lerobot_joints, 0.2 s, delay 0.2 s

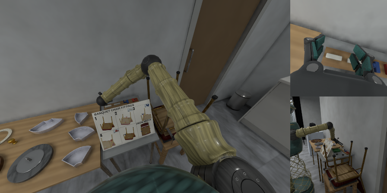R joints 103 11 45 87 44 51 114, 953 0 848, 76 -8 -64, -11 -99 0, 84. Torso joints 657. Camera 126 -38 1515, 69 -34 -65, -44 -90 0
{"j1.pos": 103.2, "j2.pos": 11.3, "j3.pos": 44.8, "j4.pos": 87.0, "j5.pos": 43.6, "j6.pos": 51.5, "j7.pos": 114.0, "grip.pos": 75, "t1.pos": 656.9}

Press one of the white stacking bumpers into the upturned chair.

{"j1.pos": 99.2, "j2.pos": 10.6, "j3.pos": 44.1, "j4.pos": 84.6, "j5.pos": 39.3, "j6.pos": 51.0, "j7.pos": 116.2, "grip.pos": 75, "t1.pos": 656.9}
